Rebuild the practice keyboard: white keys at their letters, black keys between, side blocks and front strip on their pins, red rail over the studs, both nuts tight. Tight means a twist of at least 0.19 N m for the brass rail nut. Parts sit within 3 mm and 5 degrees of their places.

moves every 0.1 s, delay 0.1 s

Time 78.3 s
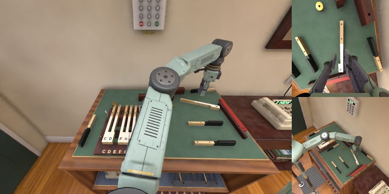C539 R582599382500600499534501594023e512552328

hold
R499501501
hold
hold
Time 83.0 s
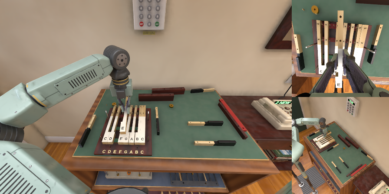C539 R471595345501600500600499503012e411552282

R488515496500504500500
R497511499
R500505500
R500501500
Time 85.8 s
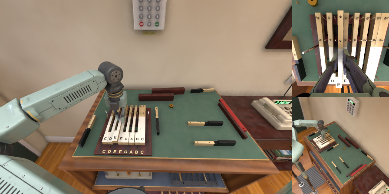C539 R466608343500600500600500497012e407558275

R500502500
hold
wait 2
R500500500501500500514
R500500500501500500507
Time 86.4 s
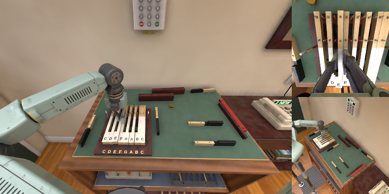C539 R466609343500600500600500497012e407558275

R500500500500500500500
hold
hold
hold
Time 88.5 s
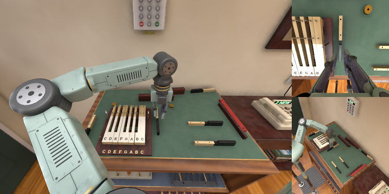C539 R513599342500600500600500498020e431548306

hold
hold
R500510500
R500522500500501500500
R500530501
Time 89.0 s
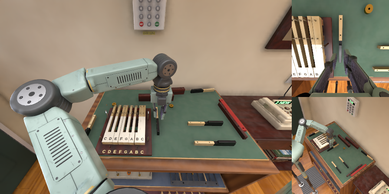C539 R513602342500600500600500498020e431548306

R499532501
R500524500
R500514499
R500506500
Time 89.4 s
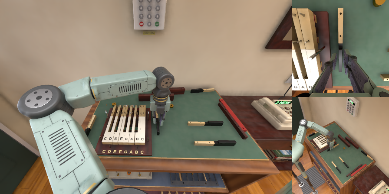C539 R513613342500600500600500497020e430554307

hold
hold
R500499500500500500480
hold
hold
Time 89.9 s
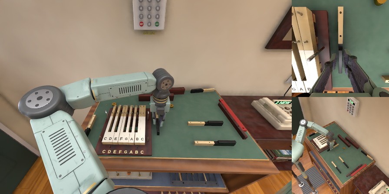C539 R513614342500600500600500497017e429554308

hold
hold
hold
hold
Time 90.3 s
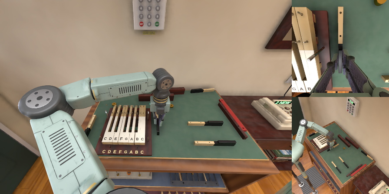C539 R513614342500600500600500497010e429554308

hold
R500489500
R500476500
R500461499
R499451499
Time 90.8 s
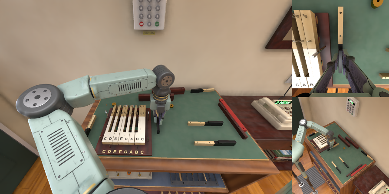C539 R513607342500600500600500497010e430550306

R494455499e502483493
R485466499e495491490
R466481498500500501500e482500480
R450493496
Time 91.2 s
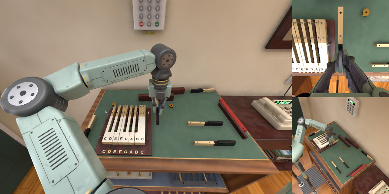C539 R508590341500600500600500497010e427545301

R446507495
R454519496499500501500
R472522498
R488519499
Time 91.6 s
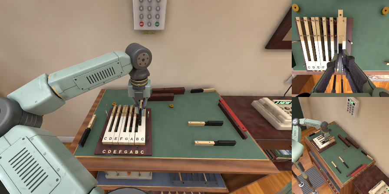C539 R488594340499600500600501497010e415552289

R497512500
R499506500
hold
hold
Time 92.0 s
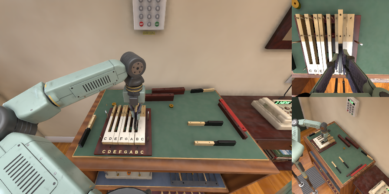C539 R486598340499600500600501497010e414554288

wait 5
R501502499
R501503499500499500500
R501504499
R500505500
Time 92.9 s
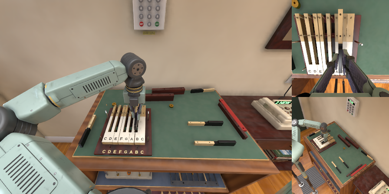C539 R486599340499600501600501498010e414554288

R500507500
R500508500
R500509500
R500510500
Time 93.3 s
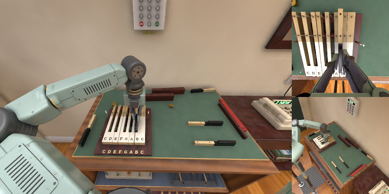C539 R486602340499600501600501498010e414555288

R500510500
R500509500
R500508500
R500506500
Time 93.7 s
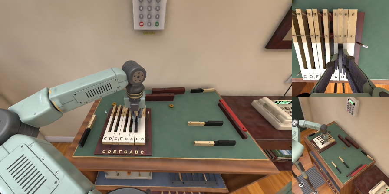C539 R486606340499600501600501498010e413557288

R500504500
R500504500
hold
hold
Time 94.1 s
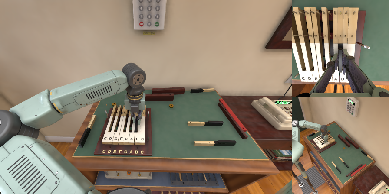C539 R486608340499600501600501498010e413558288

hold
R500503500499500500514
R500503500499500500507
hold
R500500500
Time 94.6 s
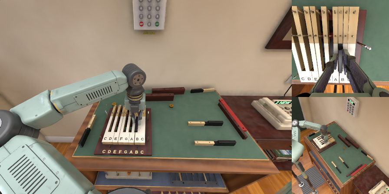C539 R486608340499600500600501498017e413558288

hold
hold
hold
R499492500
R495484499
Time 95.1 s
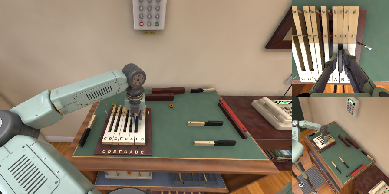C539 R486607339499600500600501498017e413557288

R479482496
R462485492500500500503
R450488489e482499456
R443489487e485488446
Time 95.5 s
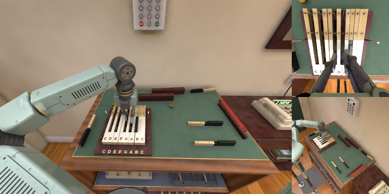C539 R472600337499600501600501498020e408556275

R440490487e488490447
R438491487499500500500e490497451
R439494487e496492454
R440495488e498494458
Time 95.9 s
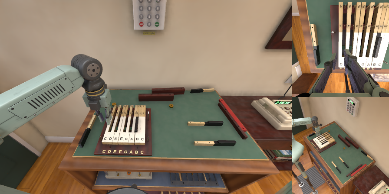C539 R445596331500600500600500498020e403553253

R446497488500501500500e498504468
R452501490
R469507494
R486510497
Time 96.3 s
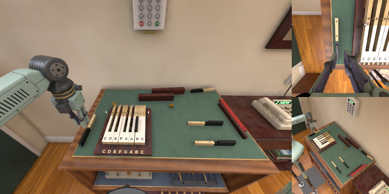C539 R425596327501600500600499497020e402555242

R496508499
R499503500
hold
hold
hold
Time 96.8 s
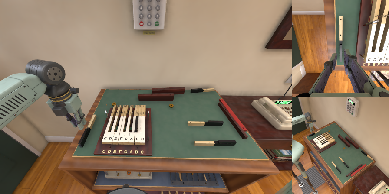C539 R424598327500600500600500497020e402556241

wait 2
R501511500
R501522501
R500529501500499500500
R500532500
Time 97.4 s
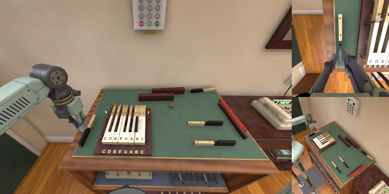C539 R424605327500600500600500497020e401560241

R500525500
R500514500
R501506500
hold
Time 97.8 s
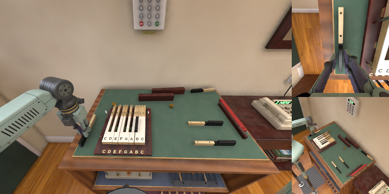C539 R424614327500600500600500498020e401563241

hold
R499500500500500500479
hold
hold
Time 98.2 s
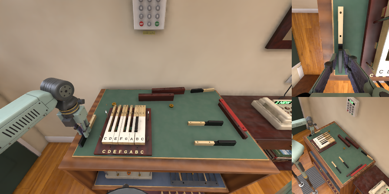C539 R424614327500600500600500498013e401563241

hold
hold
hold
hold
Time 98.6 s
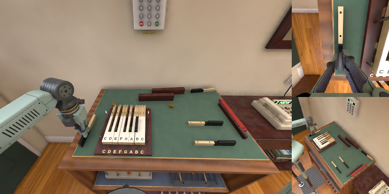C539 R424614327500600500600500498010e401563241

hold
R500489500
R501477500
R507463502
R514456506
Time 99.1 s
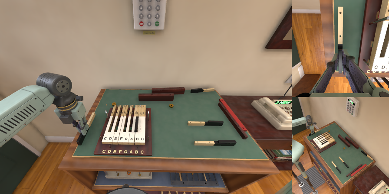C539 R425605327500600500600500498011e402559241

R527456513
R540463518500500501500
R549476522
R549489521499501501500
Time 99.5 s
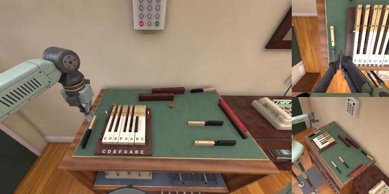C539 R438590333499600500600501498000e404549250

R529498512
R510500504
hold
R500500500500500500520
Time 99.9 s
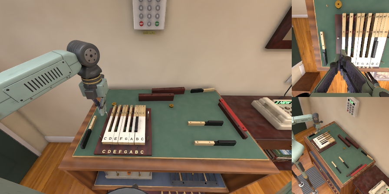C539 R449588337498600499600502497000e407544260

hold
hold
hold
hold
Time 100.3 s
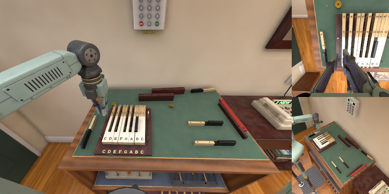C539 R449588337498600499600502497018e407544260

hold
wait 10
R493502496
R484505491500499500500
R472510484500498499500
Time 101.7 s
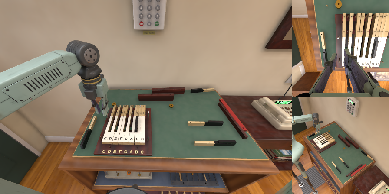C539 R447589336498600499600502497020e406545257

R464513480
R460514478501498498500
R465513480
R477512486
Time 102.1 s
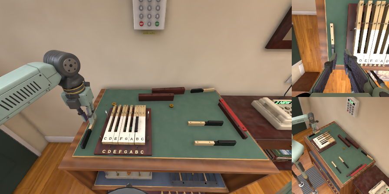C539 R431595328500600500600500500020e403553242

R489511494
R496507498
hold
R500500500500499500500
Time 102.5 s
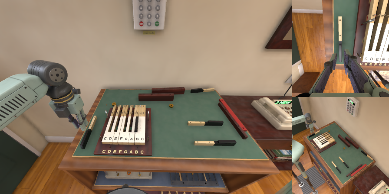C539 R427598325500600500600500500020e402555240

hold
hold
hold
hold
R500510500
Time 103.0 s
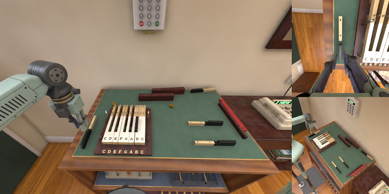C539 R427598325500600500600500501020e402555240

R500522500
R500530500
R500531500
R500524500
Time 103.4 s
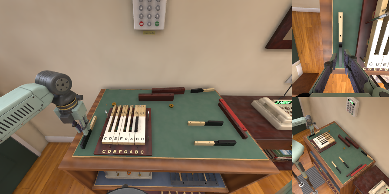C539 R427610325500600500600500501020e401560239

R501515500
hold
R500501500
hold
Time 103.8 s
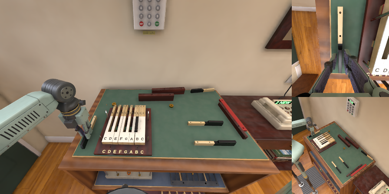C539 R427614325500600500600500501020e401562239

R500500500500500500480
R500500500
hold
hold
hold
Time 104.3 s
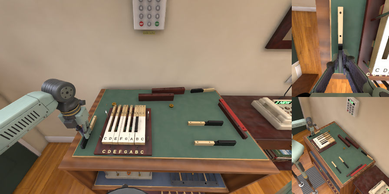C539 R427614325500600500600500501011e401562239

hold
hold
hold
R500490500
R501477501
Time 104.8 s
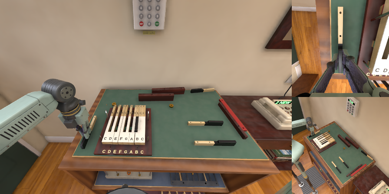C539 R427614325500600500600500501010e401561239

R505463503
R512456507
R524456514
R537463520500501500500
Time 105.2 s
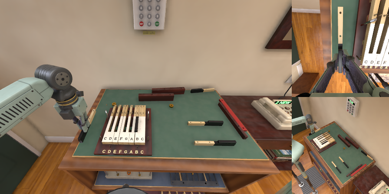C539 R429599327500600500600500501010e403554242

R546475525500502500500
R547490526500502500500
R540506522500502500500
R528519515
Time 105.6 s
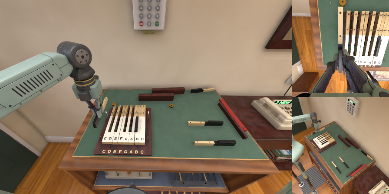C539 R450588338499600500600501498010e408544261

R515523508
R505520503
R501512501e496510501
R500505499
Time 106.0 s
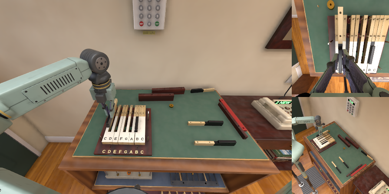C539 R455597341500600500600500498010e407547265

hold
R499501500
hold
hold
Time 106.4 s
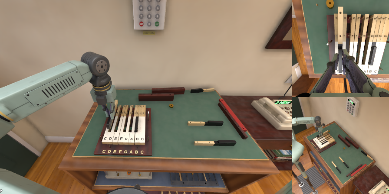C539 R455598341500600500600500498010e407548265

hold
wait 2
R500500500500501500500
R501502499
R501504499
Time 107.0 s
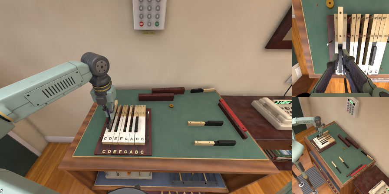C539 R455598341500600500600500497010e407548265

R500505500
R500506500
R500508500
R500509500
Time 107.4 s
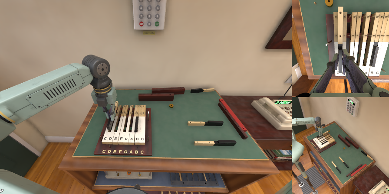C539 R455601340500600500600500497010e407549265

R500510500
R500510500
R500509500
R500507500
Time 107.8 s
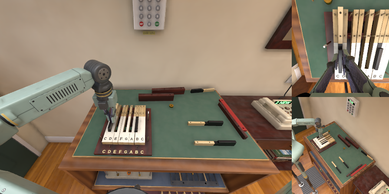C539 R455606340500600500600500497010e406551265

R500506500
R500505500
R500503500
hold
